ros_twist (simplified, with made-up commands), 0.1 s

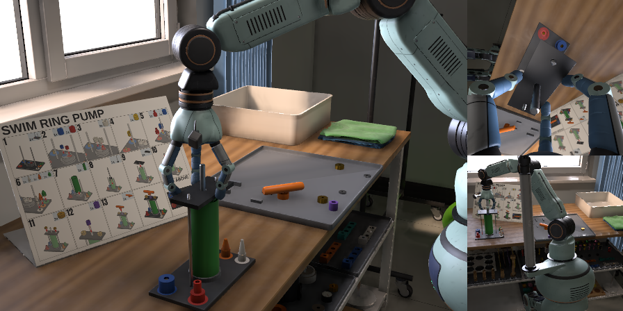R 475 297 189, 1 3 -100, 99 -15 1, 66, tips 0 -49 147, 31 20 146, -32 20 146. Base. Camera 119 1156 565, 30 -90 -32, -95 -31 0

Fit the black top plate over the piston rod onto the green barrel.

twist: {linear: {x: 0.000, y: 0.000, z: -0.024}, angular: {x: 0.00, y: 0.00, z: 0.00}}
gripper: {position: 0.050}
thumb: {thumb_x: 0.000, thumb_y: 0.000, thumb_z: 0.000}
index: {index_x: 0.000, index_y: 0.000, index_z: 0.000}
middle: {middle_x: 0.000, middle_y: 0.000, middle_z: 0.000}
cmd_vel: {linear: {x: 0.000, y: 0.000}, angular: {z: 0.00}}
